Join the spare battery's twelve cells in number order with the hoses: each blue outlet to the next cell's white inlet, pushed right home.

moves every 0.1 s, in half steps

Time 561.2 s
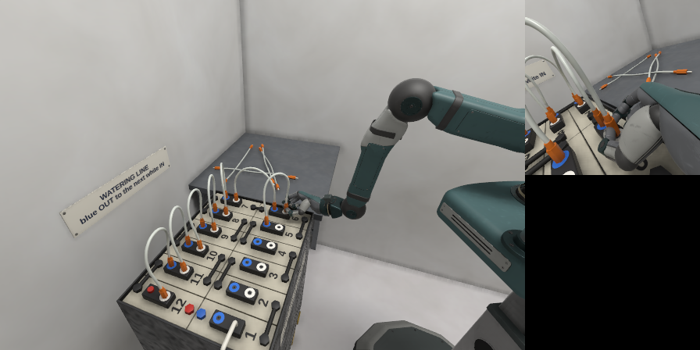C532 R519643422410540481477496597001t519534606i518556609m507545562e588539397

hold
Rt502523485i506474479
R501502498t501512494i503486492
R501504498t500499500i500499500
R503506499498500499500t500497500i500502500
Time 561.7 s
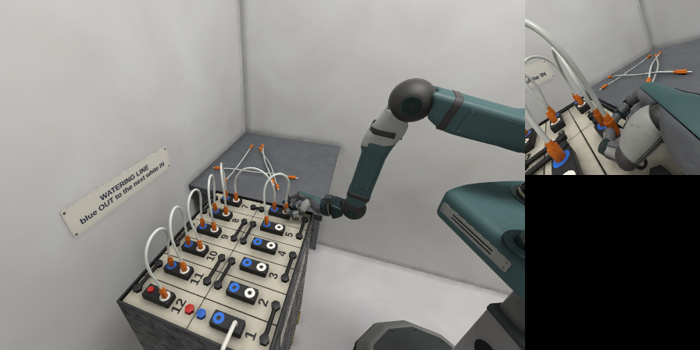C532 R519643422410540481477496597003t518534606i518558610m507545562e588539397

Rt500495500i500503500
Rt499489501i499513498m500499503
Rt499488501i499513497m500498507
Rt499494500i499508498m500499509
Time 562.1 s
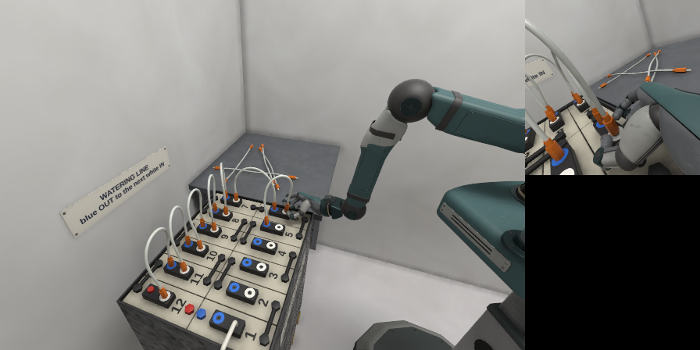C532 R519644422411541481478496597019t518522607i517570608m507543567e588540397

R500500500t500501499i500501499m500499507
R500496500t500504499i500498500m499500505
R500488500499500497500
R501480503497500496500m500501502
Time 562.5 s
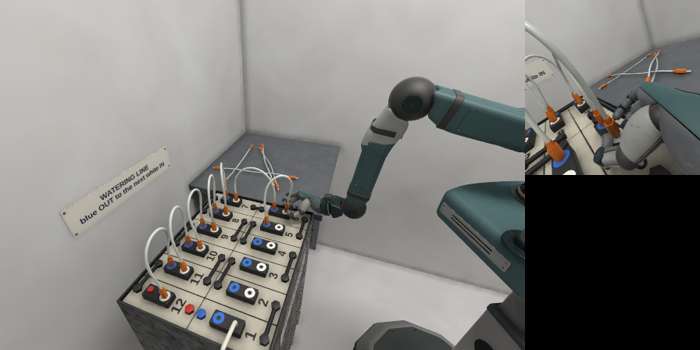C532 R519642422411541481477497597016t518525606i517569608m506543573e588539397

R501476503496500495500
R502476501496500495500
R500480500497500496500
R500486500499500497500
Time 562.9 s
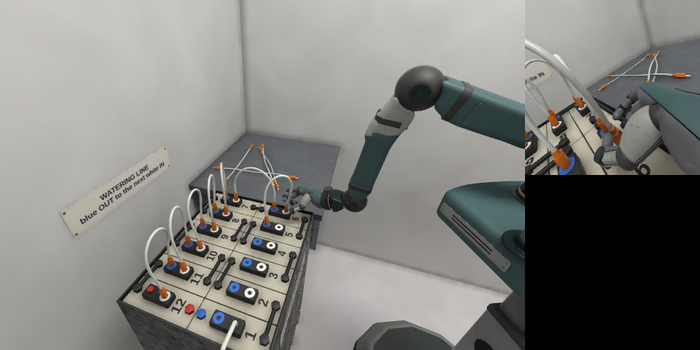C532 R519638422412543480478500598016t518526606i517568608m507544574e590533396

hold
hold
Ri500499500
R498500499t500504500i500495500
R498498499
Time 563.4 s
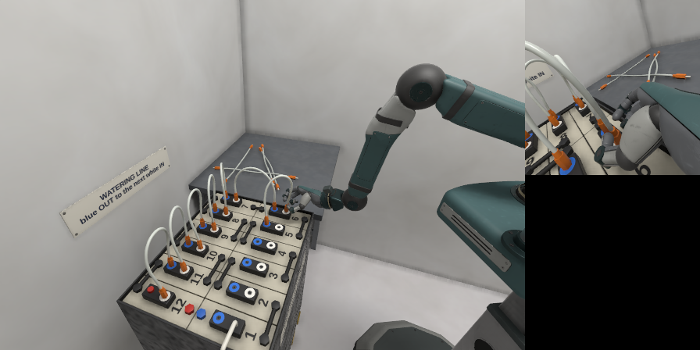C532 R519638422412544480478500597013t518527606i517566608m507544574e590532396

Ri501495500
Rt500503500i501495500
Rt500498500i501495500
Ri500495500
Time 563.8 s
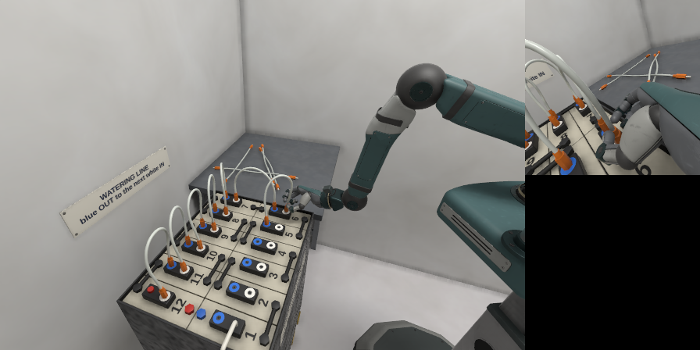C532 R519638422412544480478500597008t517529606i518560608m507544574e590531396

Rt500497500i500495500
Ri501495500
R501500498i501495500
Ri501495500
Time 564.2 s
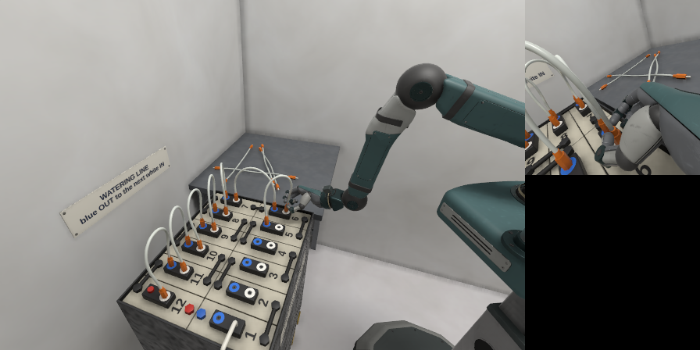C532 R519638422412544480478500597007t517527606i519554608m507544574e590531396

Rt500503500i500498499
Rt501512496i502491494m500500498
Rt500505500i500498500m499500500
Rt500502500i500500501
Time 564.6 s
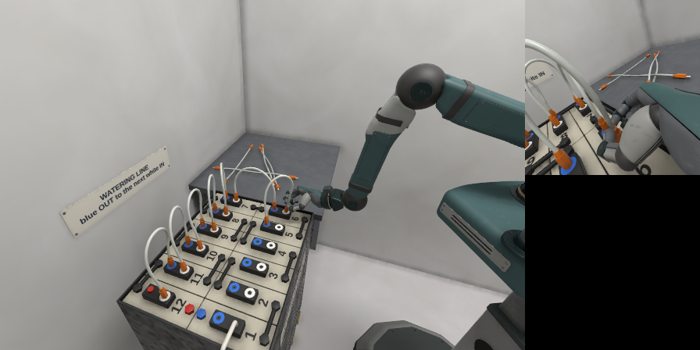C532 R519638422412544480478500597001t518532606i519551607m506544573e590531396

Rt501511495i502490494m500500499
Rt503522488i505480485m500500497
R497500501t504526483i506477480
R492500502t503525484m500500497
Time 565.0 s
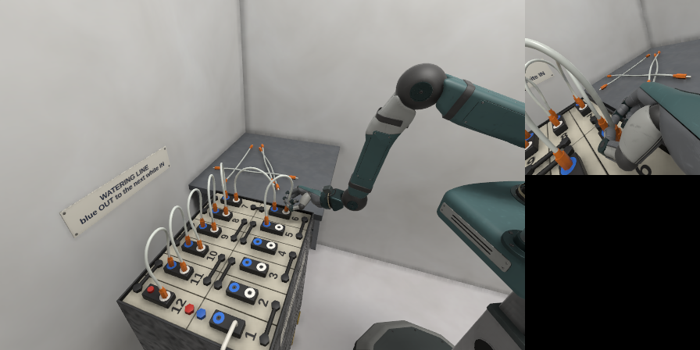C532 R519638422412544480478500597000t518535605i519551607m506544571e590531396

R486500504500500500500i506476481m500500497
R489500503m500500497
Rt503524484m500500497
R500504500i506475480m500500497
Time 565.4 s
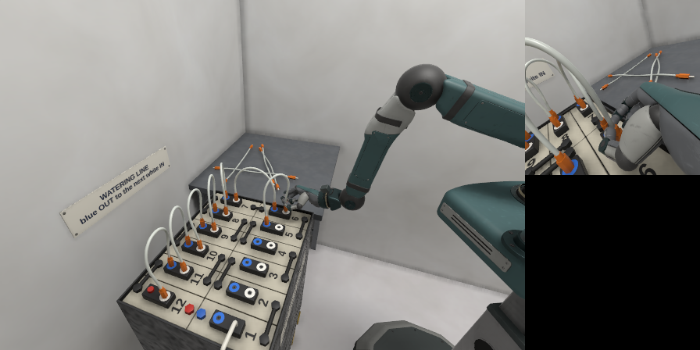C532 R517638422412544480477500597000t518535605i519552607m506544567e590532396

R500510500t503525483i506475479m500500497
R499516497m500500497
R499522497m500500497
R500528496m500501498
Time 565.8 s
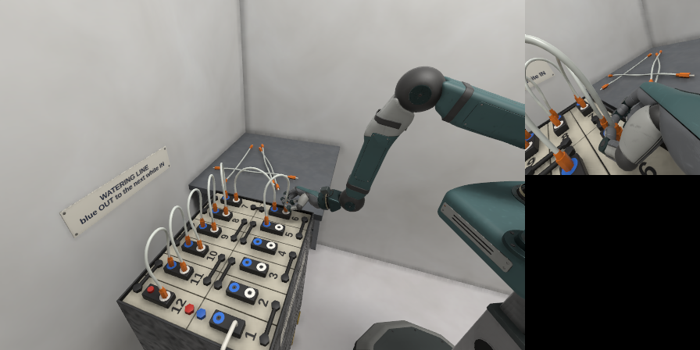C532 R517639422412543480477500597000t519536604i520551606m506544564e589533396

R502532496t503524484i506475480
R503534495499500497500t503524485i506476481
R500532496i506476482
R502528496
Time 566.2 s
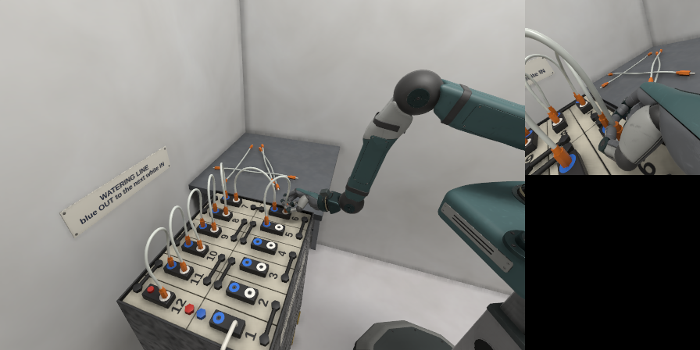C532 R517640422412544479477499597000t519536603i520551605m506545563e589535396

R504526497498500499500
hold
hold
R501512498
R500500500
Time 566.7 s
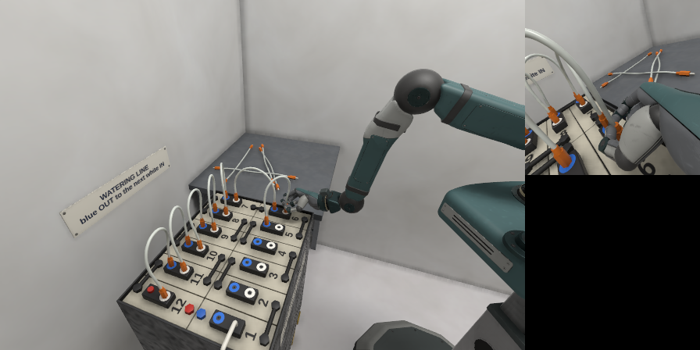C532 R517640422413545479477500597000t519536604i519551606m506545563e589534396

R500500500
hold
hold
R500500500500500500500
hold
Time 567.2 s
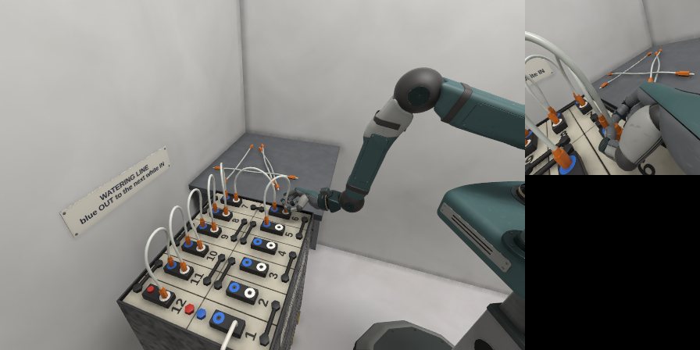C532 R517640422413544479477500597000t518536605i519552607m506545563e589533396

Ri506475480
hold
R500500500
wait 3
Rt503524485i506476481
R500502500t501516491i503486489m500500502
R498504499t500500499i500505498m500499504
Rt499490501i498517500m500499509
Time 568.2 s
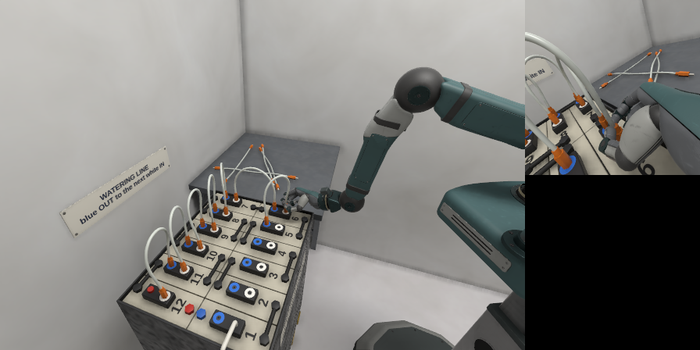C532 R517640422413544479477500597000t518536605i519553606m506545565e589533396

Rt498487502i497519501m500499505
Rt498487503i497516502m500500506
Rt499495501i499506501m500500504
Ri500500501
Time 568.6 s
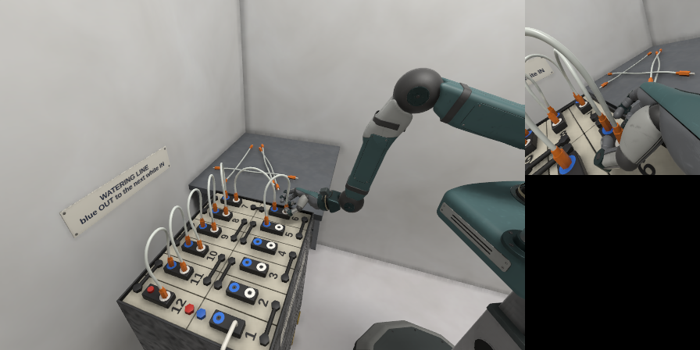C532 R517640422413544479477500597020t516523607i517572608m506544572e589534396

R504498502i500498500
R514490503504500493500m500500502
R527478508508498486500m500500501
R538462514511498476500
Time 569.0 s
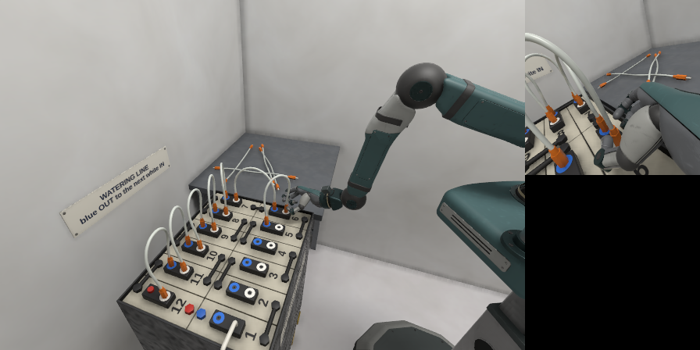C532 R520638423415549480477499597019t516523607i517570608m506544575e591530396

R544454519512496470500
R543448521512494465500
R540446522510492465500
R537442525510492465500
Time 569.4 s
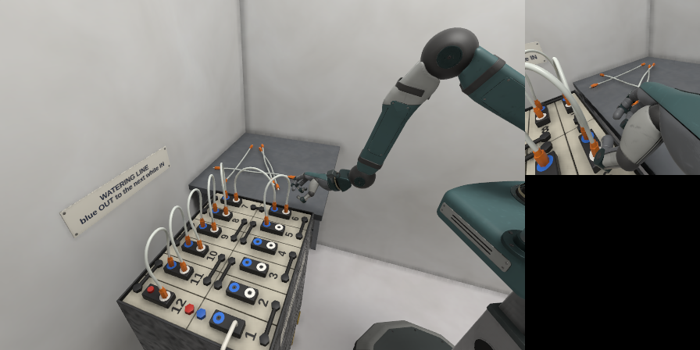C532 R529629427429568482472497596019t516523607i517570608m506544575e600513396

R536442526509490466500
R535440528507488465500
R532440529507488465500
R529438530506486464500
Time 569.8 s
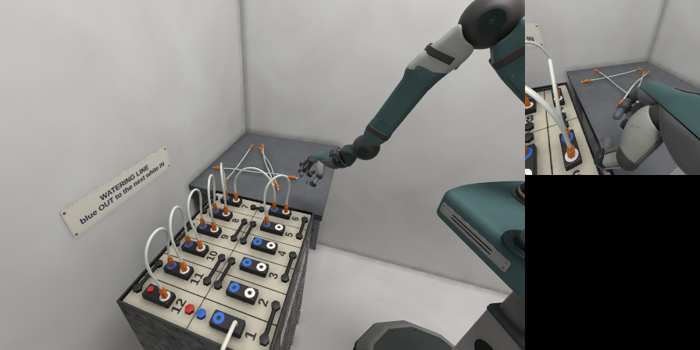C532 R537617433449584482464499593019t516523607i517570608m506544575e612498392

R529440530505484466500
R528438531503484465500
R528440531502484467500
R528438531499482468500
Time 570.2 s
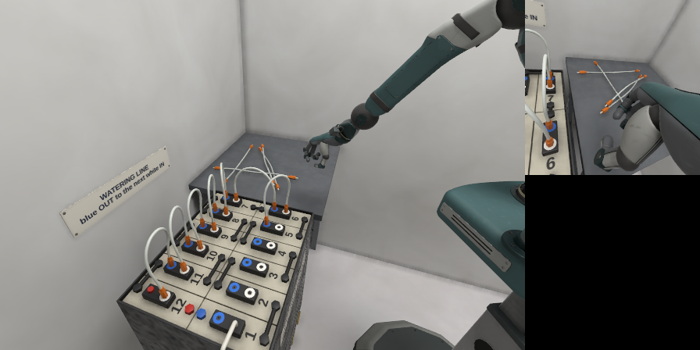C532 R544605439473594479455506589019t516523607i517570608m506544575e622490389

R530440532499480468500
R530440532498480470500
R531444531496480470500
R530452525495484475500
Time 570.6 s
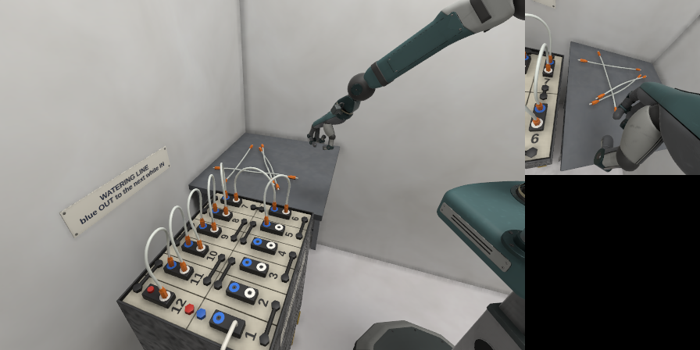C532 R551593445496597476445518582019t516523607i517570608m506544575e627487389

R524462522496488482500
R514478512499494490500
hold
R502500501
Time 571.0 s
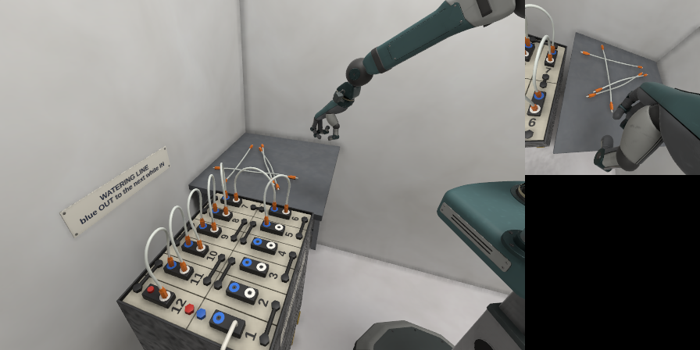C532 R554588447506596474442524578019t516523607i517570608m506544575e628487389

R502500501500500500500
B501500501
R500500500 B506500510
B514500525
